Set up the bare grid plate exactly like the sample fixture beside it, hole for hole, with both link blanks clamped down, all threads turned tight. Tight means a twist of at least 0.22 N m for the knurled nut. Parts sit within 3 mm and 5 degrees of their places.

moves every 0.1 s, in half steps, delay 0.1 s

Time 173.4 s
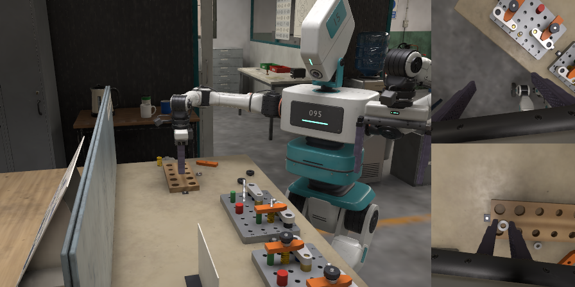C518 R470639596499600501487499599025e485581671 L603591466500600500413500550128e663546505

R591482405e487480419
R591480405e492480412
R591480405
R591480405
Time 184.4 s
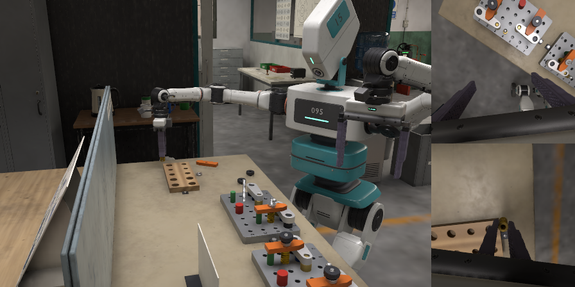C518 R444642654499600501504499600022e502583700 L595591476500600500419500558128e659546509

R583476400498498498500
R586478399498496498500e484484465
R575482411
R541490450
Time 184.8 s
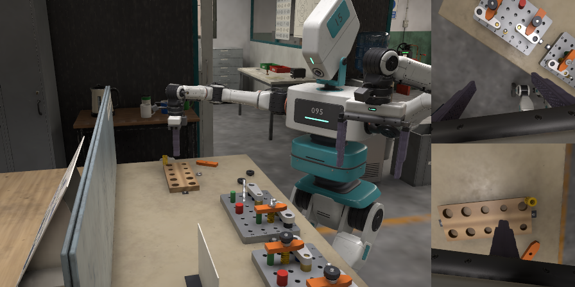C518 R462635633499600501502499600000e500581696 L594591476500600500419500558128e658546509

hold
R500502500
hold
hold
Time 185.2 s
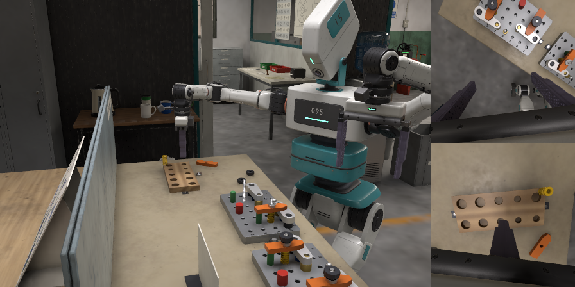C518 R467634627499600500502500600000e499580693 L594591476500600500419500558128e658546509

R490490513500500500540
R475482530500498500500
R453488553500496498500
R435502574500494498500
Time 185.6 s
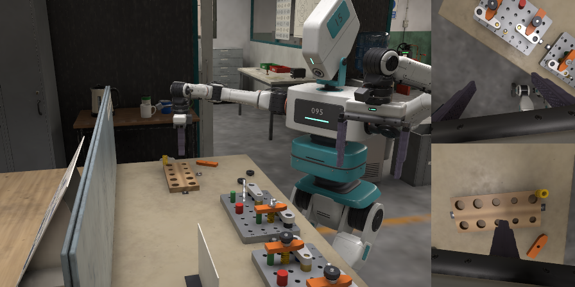C518 R464632630499600500501500600000e499580694 L595591476500600500419500558128e658546509

R427512585500494500500
R430514582500496502500
R447520560502496502500
R468524537
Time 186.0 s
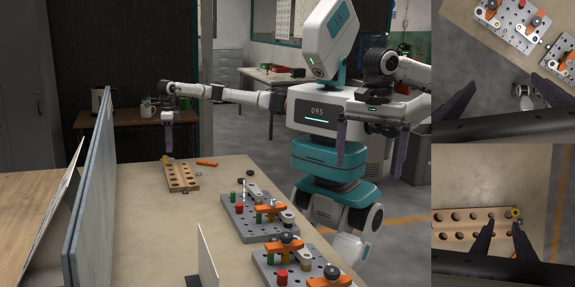C518 R449634647501600500497500600040e501581699 L594591476500600500419500558128e658546509

R483516517
R495506507
hold
hold
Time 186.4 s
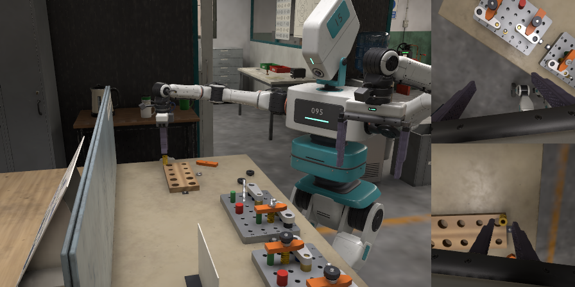C518 R445637652500600501496499600040e502582699 L595591476500600500419500558128e658546509

R500522498
R498544498
R498544500
R500534500500500500460
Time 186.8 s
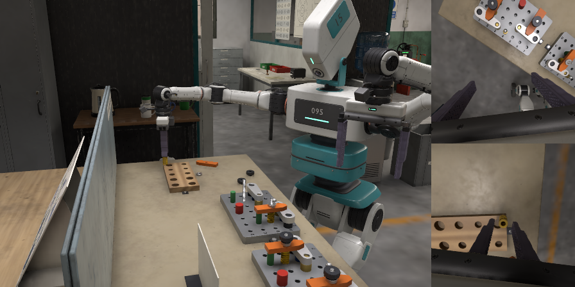C518 R445642652500600501496499600040e502583700 L595591476500600500419500558128e658546509

R502520500
hold
hold
hold
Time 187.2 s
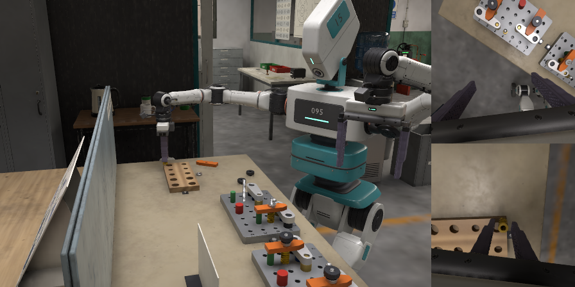C518 R445647652500600501496499600026e502584700 L594591476500600500419500558128e658546509

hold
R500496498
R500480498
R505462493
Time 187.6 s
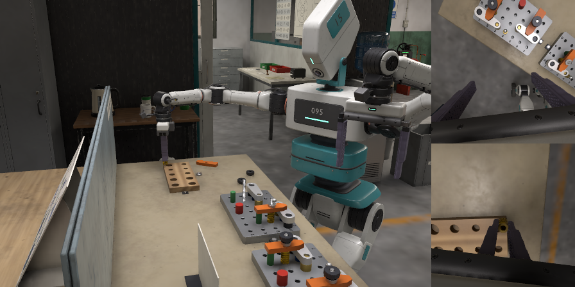C518 R445646652500600501496499600021e502584700 L594591476500600500419500558128e658546509

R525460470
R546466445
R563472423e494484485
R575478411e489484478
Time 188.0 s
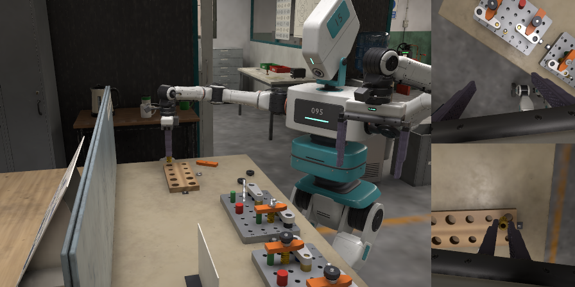C518 R452638643499600501496499600022e501583699 L594591476500600500419500558128e658546509

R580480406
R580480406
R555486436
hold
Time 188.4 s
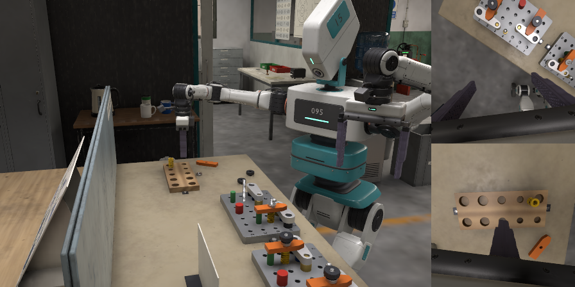C518 R469633623499600501496499600000e498580692 L595591476500600500419500558128e658546509

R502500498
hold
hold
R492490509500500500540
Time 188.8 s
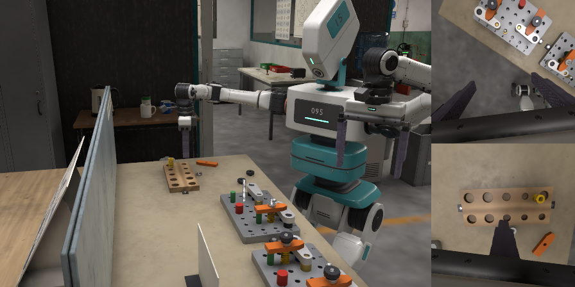C518 R470633622500600501496499600000e497579690 L594591476500600500419500558128e658546509

R480484523498500500500
R462492544
R447504562
R440514571
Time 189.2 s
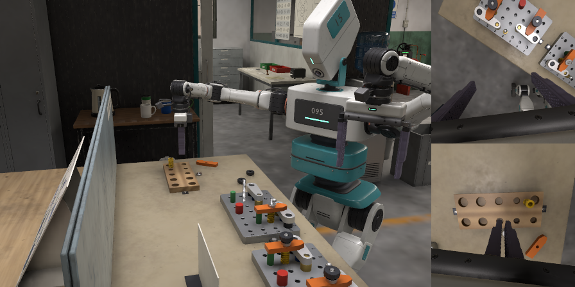C518 R464631629500600500496500600018e499580693 L595591476500600500419500558128e658546509

R442520569
R455524551
R473524530
R488516512
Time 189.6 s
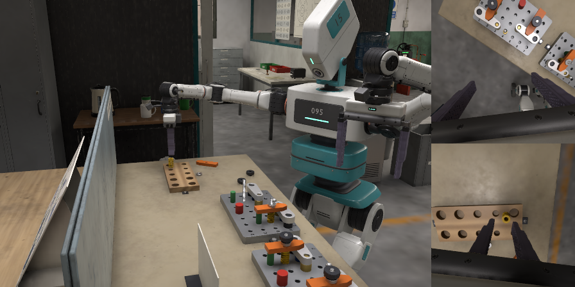C518 R453636642500600500496500600040e501582698 L594591476500600500419500558128e658546509

R497506504
hold
hold
R500522500
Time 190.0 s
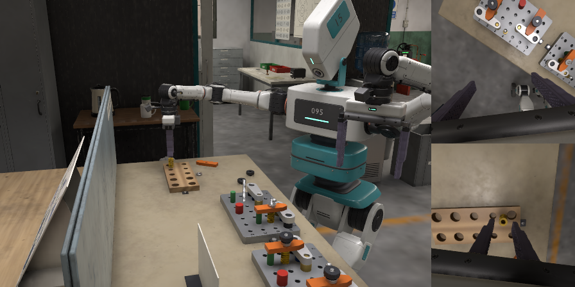C518 R452637643500600500496500600040e501582698 L595591476500600500419500558128e658546509

R500542500
R500544500
R500534500500500500460
R500520500
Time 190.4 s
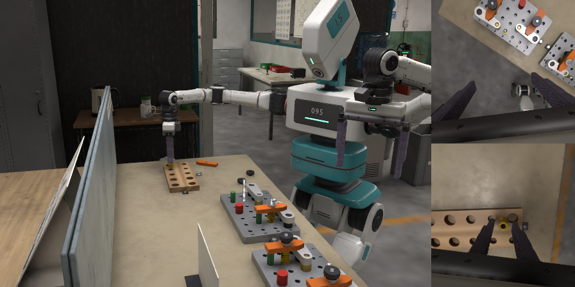C518 R452645643500600500496500600040e501583699 L594591476500600500419500558128e658546509

hold
hold
hold
hold
R500496500
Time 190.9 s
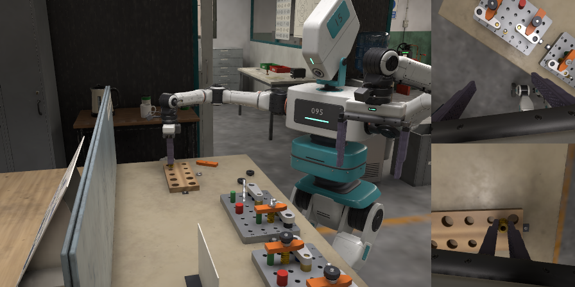C518 R452647643500600500496500600021e502584699 L594591476500600500419500558128e658546509

R502478498
R508462491
R528460468
R548466443
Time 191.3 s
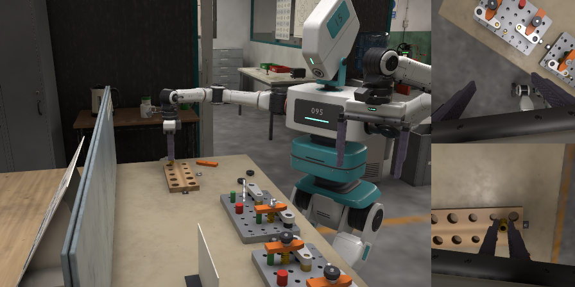C518 R455640640500600500496500600021e501583698 L594591476500600500419500558128e658546509

R566470422e488484474
R576474409
R581476404
R581478404
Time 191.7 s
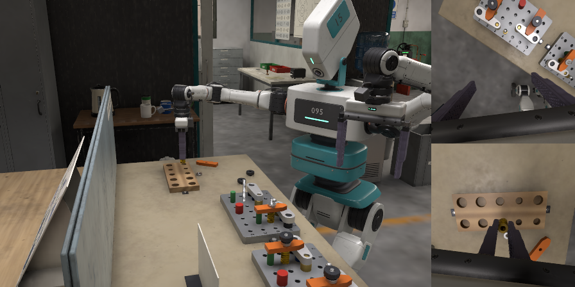C518 R469635623499600501496499600021e499580693 L595591476500600500419500558128e658546509

R581478404
R580476406e482478424
R581476404e486476423
R581476404e490480413
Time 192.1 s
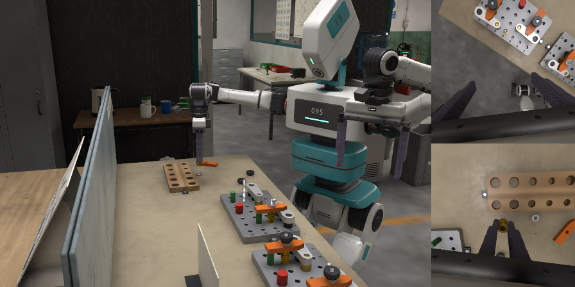C518 R487630602499600501496499600021e494577678 L594591476500600500419500558128e658546509

R580478406e496480404
R580478406e504476403
R579476404
R581476404
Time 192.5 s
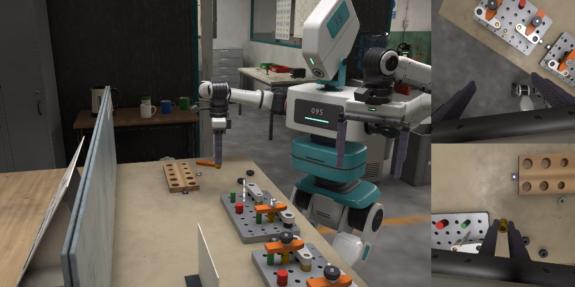C518 R505625581500600501496499600021e493572657 L594591476500600500419500558128e658546509

R578478407
R573484415
R555496434
R535508457
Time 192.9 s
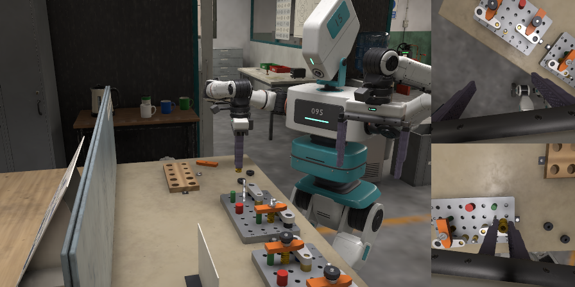C518 R522621562500600501496499600021e499568634 L595591476500600500419500558128e658546509

R515510480
hold
hold
hold
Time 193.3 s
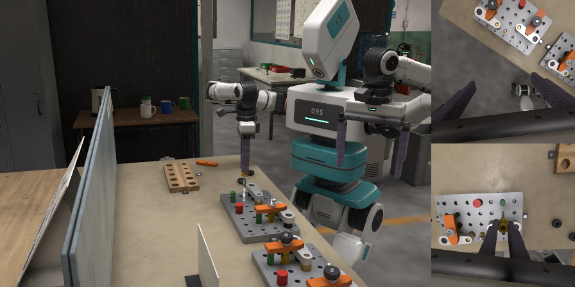C518 R525622558500600500496500600021e502568628 L594591476500600500419500558128e658546509

R500508500
R500518498
R500522500
R500526500
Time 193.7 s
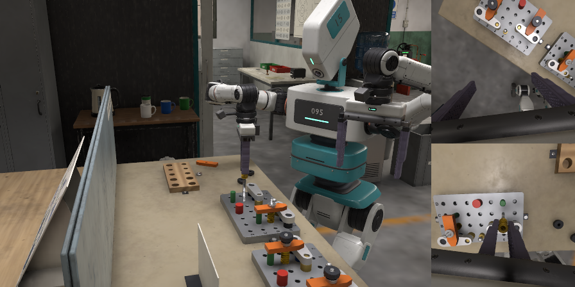C518 R525625558500600500496500600021e502569628 L594591476500600500419500558128e658546509

R500536500
R500546500
R500552500
R500550500
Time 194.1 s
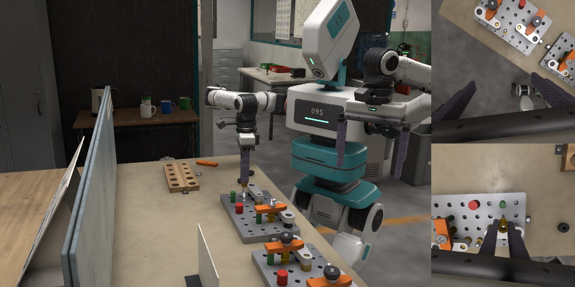C518 R525633558500600500496500600021e501573628 L595591476500600500419500558128e658546509

R500550502
R500548500e498514500
R498536500e497508504
R500520500e497510504
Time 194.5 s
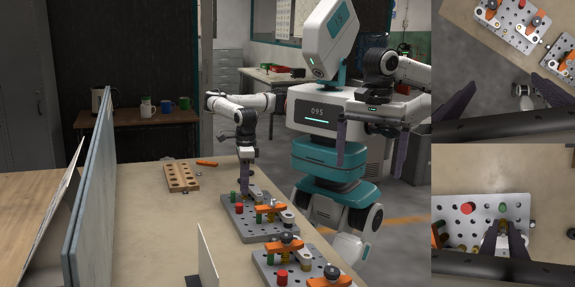C518 R525644558500600500496500600021e500578628 L594591476500600500419500558128e658546509

R500510500e500504498
R500502500
hold
hold
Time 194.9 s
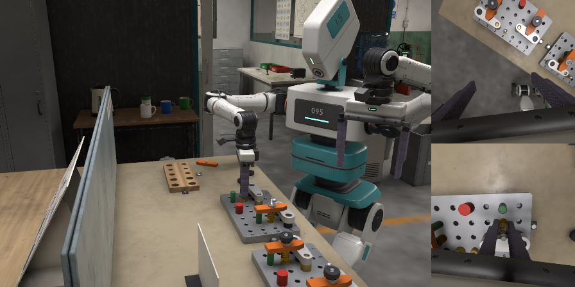C518 R525646558500600500496500600021e500578629 L595591476500600500419500558128e658546509

R500500500500500500510
R500500500500500500509
hold
hold
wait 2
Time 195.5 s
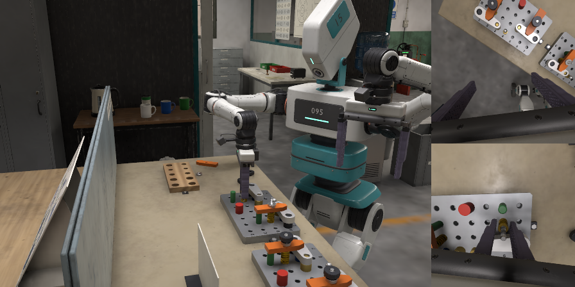C518 R525646558500600500496500600030e500578629 L595591476500600500419500558128e658546509

R500486500
R500458500
R500432500
R500414500
R500424512500492500522
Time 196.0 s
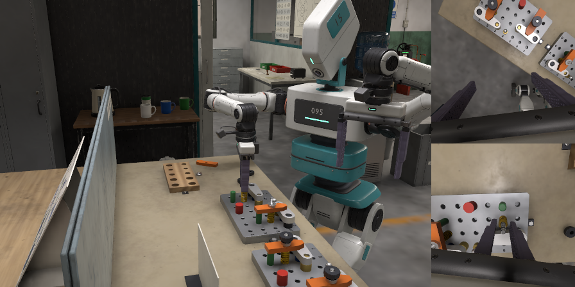C518 R524637558500600500496500600030e500575629 L594591476500600500419500558128e658546509

R501452531500478500500
R502486561500458500500
R503512594502438500500
R502528614502424500500
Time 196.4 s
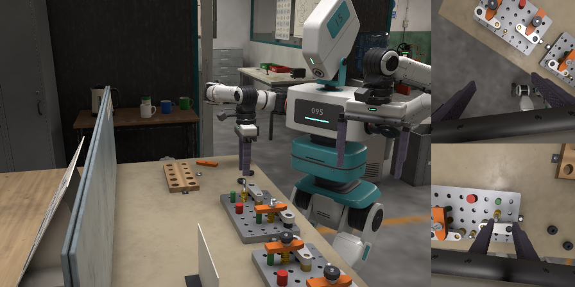C518 R525626565500600499479501598052e498570635 L595591476500600500419500558128e658546509

R502534622500418500500
R504536624502418498500
R504538624502418498500
R504542608502426500500
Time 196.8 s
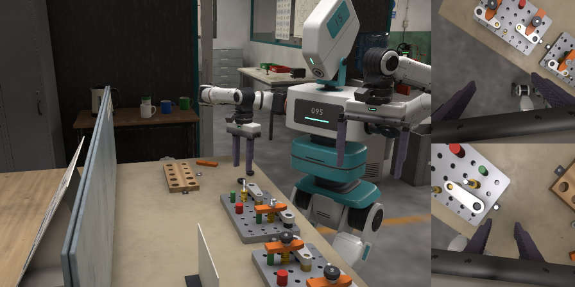C518 R525633591499600499427500569052e492577658 L594591476500600500419500558128e658546509

R504546584502442500500e511518583
R502550551504464499500e508514552
R500550522e503522521
R501540506502498500500
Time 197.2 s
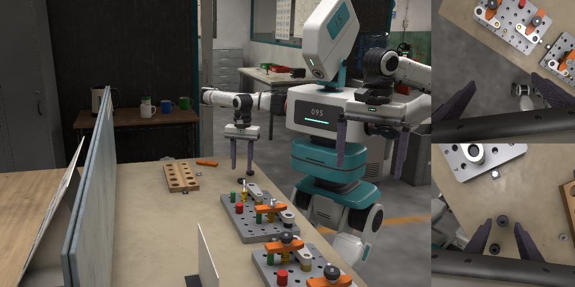C518 R526643609500600499405500531052e494582678 L595591476500600500419500558128e658546509

hold
R500502498500500500500
hold
R500500500
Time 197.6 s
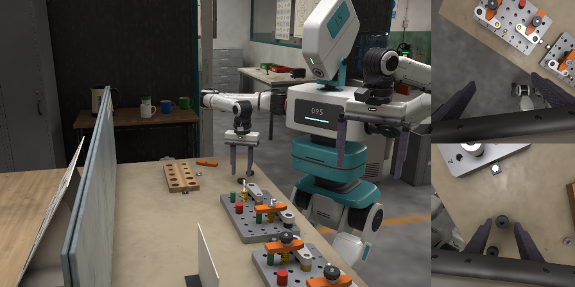C518 R526648610500600500405500530052e494584678 L595591476500600500419500558128e658546509

R502510500
R504528501
R504538501
R502534500
R500522500500500500460
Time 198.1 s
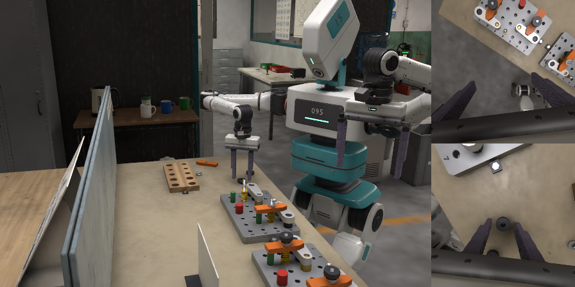C518 R526653610500600500405500530052e494587678 L595591476500600500419500558128e658546509

R500510500500500500460
R500502500500500500460
hold
hold
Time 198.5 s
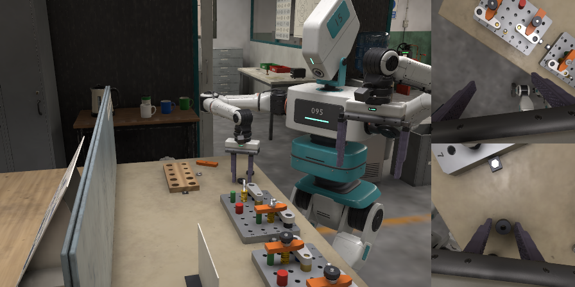C518 R526656610500600500405500530052e494588678 L595591476500600500419500558128e658546509

R500500500500500500464
hold
hold
R501484496
R502456490
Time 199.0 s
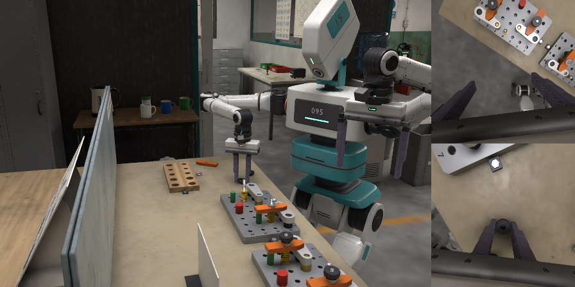C518 R526656610500600500405500530033e494588678 L594591476500600500419500558128e658546509

R506436464
R512428427
R519436396500500500500e493464383
R522452380e505466373
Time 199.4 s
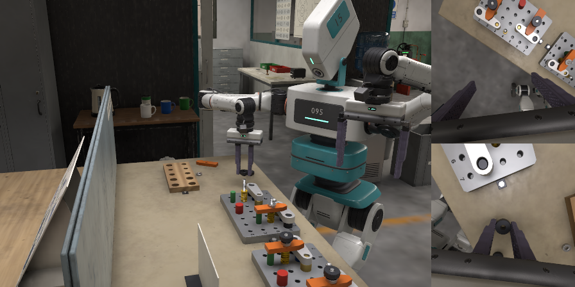C518 R528642599500600500405500530033e492583667 L594591476500600500419500558128e658546509

R523466374e517474375
R523470370
R523472370
R523472370
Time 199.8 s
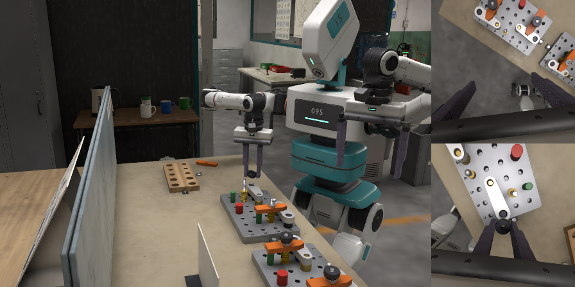C518 R534634571500600501405500530033e496577639 L594591476500600500419500558128e658546509

R523472370
R521472370
R519474375
R517478387
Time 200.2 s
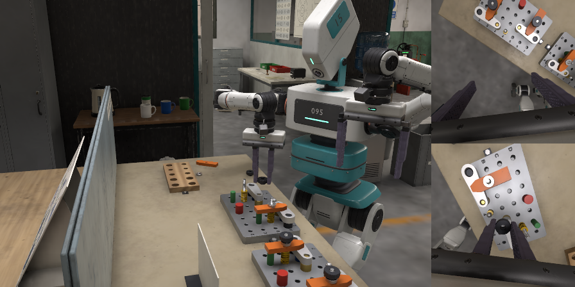C518 R539628543501600501405500530033e510573614 L594591476500600500419500558128e658546509

R514482401
R511494423
R507508444
R501510470
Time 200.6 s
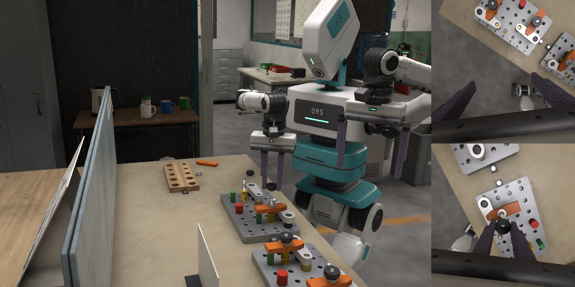C518 R543625523501600501405500530033e529570597 L595591476500600500419500558128e658546509

hold
hold
hold
hold
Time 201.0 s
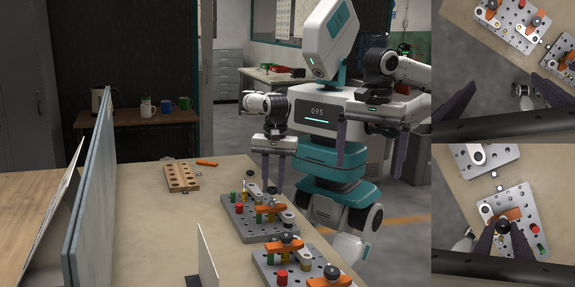C518 R543626521500600499405500530033e533571595 L594591476500600500419500558128e658546509

hold
R500508500
R500518500
R498522500
R498522500
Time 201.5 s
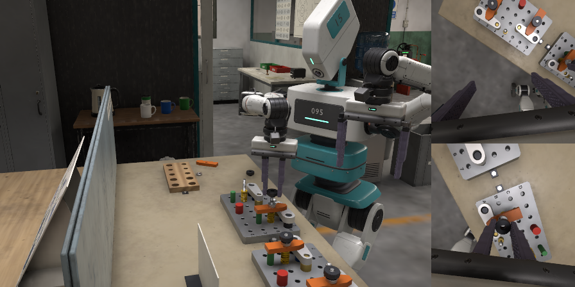C518 R543629521500600500405500530033e532573595 L594591476500600500419500558128e658546509

R500522500
R500520500
R500512500
hold
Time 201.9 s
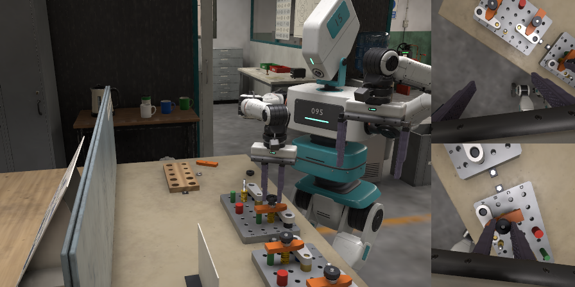C518 R543633521500600499405500530033e532575595 L595591476500600500419500558128e658546509

hold
R500504500500546500500
R500502500500592500500
R500502500500606500500
R500502500500608500500
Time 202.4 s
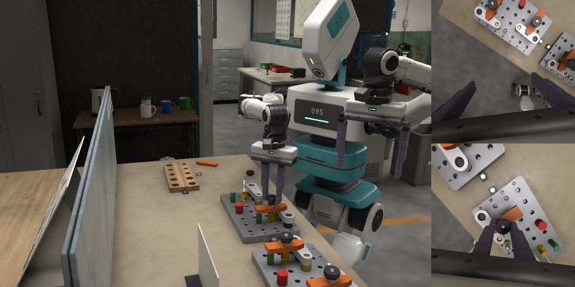C518 R543633521500600499420500560033e532574595 L595591476500600500419500558128e658546509

R500502500500608500500
R500502500500608500500
R500502500500608500500
R500502500500608500500
